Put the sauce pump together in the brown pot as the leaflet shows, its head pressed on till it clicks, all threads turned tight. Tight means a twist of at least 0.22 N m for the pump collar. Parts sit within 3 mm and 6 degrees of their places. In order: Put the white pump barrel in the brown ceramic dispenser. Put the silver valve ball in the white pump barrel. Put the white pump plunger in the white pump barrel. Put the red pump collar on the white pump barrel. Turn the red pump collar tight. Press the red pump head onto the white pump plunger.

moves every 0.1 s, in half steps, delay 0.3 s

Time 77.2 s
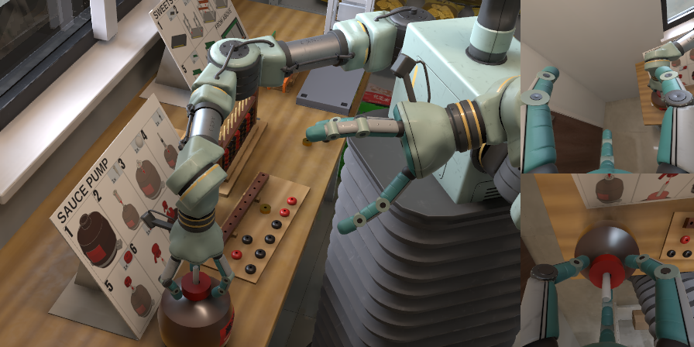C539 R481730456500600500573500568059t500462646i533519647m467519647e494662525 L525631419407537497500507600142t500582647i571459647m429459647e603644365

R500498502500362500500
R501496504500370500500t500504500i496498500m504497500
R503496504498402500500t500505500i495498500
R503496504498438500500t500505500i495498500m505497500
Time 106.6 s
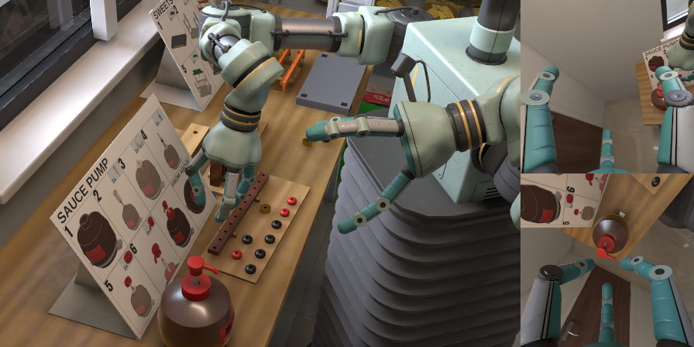C539 R489692465481596480593510463043t500471646i526515646m474515646e489653544 L525631419407537497500507600142t500582647i571459647m429459647e603644365

hold
hold
hold
hold
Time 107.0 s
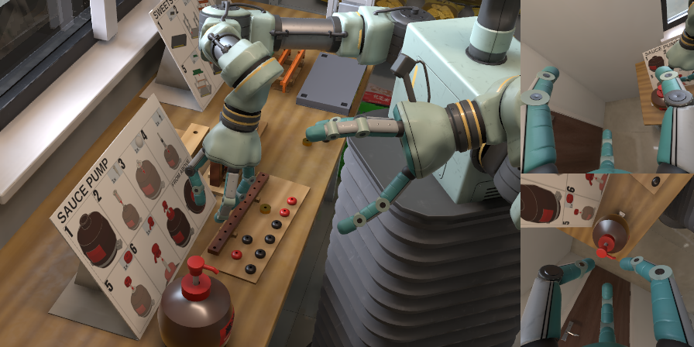C539 R489692465481596480593510464043t500471646i526515646m474515646e489653544 L525631419407537497500507600142t500582647i571459647m429459647e603644365

done
